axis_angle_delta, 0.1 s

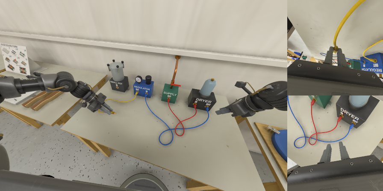R 473 -353 1031, 36 24 -90, 56 -83 0, 26. L 475 266 932, -6 -63 -77, 100 -9 -1, 15. Base. Camera 132 9 1432, 71 8 -70, 11 -99 0

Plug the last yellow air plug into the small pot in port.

right position: 0.0 0.0 0.0
left position: 4.7 1.9 0.1; rotation: 0.00 -0.03 1.00 18.0; gripper: 0.0
base: 0.0 0.0 0.0
